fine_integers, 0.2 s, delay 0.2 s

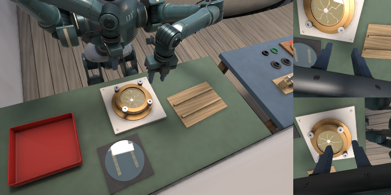R 291 -72 1116, -1 -1 -100, -100 -5 1, 41. L 425 71 1113, 0 -2 -100, 7 100 -2, 41. Base. Camera 785 -196 1652, -45 30 -84, 39 91 11
29125,-7150,111551,22725,-21546,8,4055,42507,7067,111300,1058,31383,-245,4124,0,0,0

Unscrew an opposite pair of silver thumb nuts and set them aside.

29083,-5542,111072,18661,-25127,30,4054,42512,7075,111284,1052,31371,-269,4124,-5,-5,0
